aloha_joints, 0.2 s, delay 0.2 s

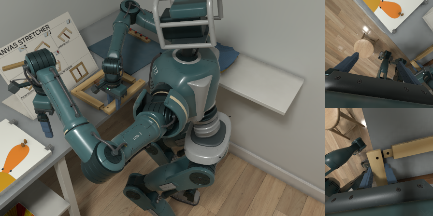R joints 104 8 -103 113 -82 75 29, 309 33 824, 0 0 -100, 96 -29 0, 32. L joints 161 71 -126 106 119 -115 49, 330 381 1072, 0 0 -100, 26 -97 0, 110. Torso joints 266. Base. Camera -139 901 1772, 18 -69 -70, -95 -31 6
[2.807, 1.245, -2.206, 1.857, 2.072, -2.007, 0.861, 1.00, 1.809, 0.141, -1.804, 1.980, -1.429, 1.303, 0.513, 0.29, 0.266, 0.000, 0.000, 0.000]

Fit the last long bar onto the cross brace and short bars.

[2.805, 1.244, -2.206, 1.856, 2.071, -2.006, 0.860, 1.00, 1.787, 0.141, -1.829, 1.971, -1.458, 1.286, 0.506, 0.00, 0.266, 0.000, 0.000, 0.000]
